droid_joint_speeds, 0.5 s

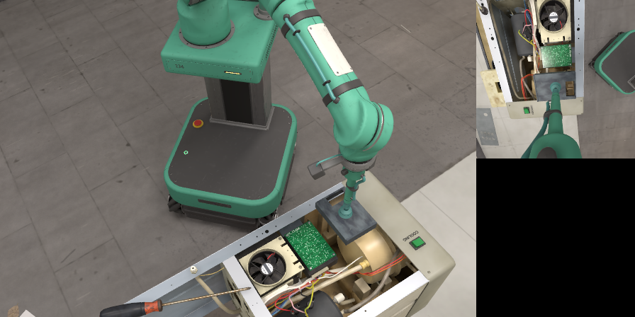R joints -43 51 9 54 -22 78 -118, 574 491 843, 0 1 -100, -65 -76 0, 0. Torso joints 525. Camera 1120 466 1766, -56 -22 -80, -26 96 -8

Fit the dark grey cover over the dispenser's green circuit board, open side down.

[0.22, 0.04, 0.06, 0.03, 0.05, -0.15, -0.17, 1.00, 0.000]
